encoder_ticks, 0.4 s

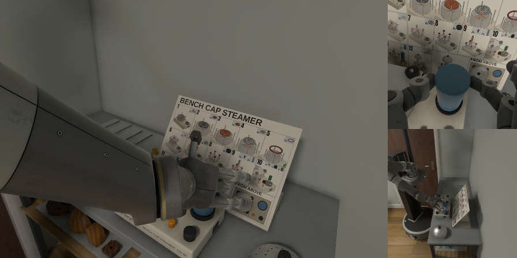R joints 86 60 52 123 58 18 -66, 582 -147 965, 70 46 -54, 57 -82 4, 49, tips 0 -37 175, 30 94 177, 0 35 177, -30 94 176. Torso joints 834. Base. Camera 282 -511 1342, 51 73 -45, 84 -54 7
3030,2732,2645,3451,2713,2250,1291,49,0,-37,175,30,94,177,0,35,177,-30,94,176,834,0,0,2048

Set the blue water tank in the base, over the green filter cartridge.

3035,2738,2645,3452,2712,2247,1286,34,0,-12,168,30,94,177,0,-1,165,-30,94,176,834,0,0,2048
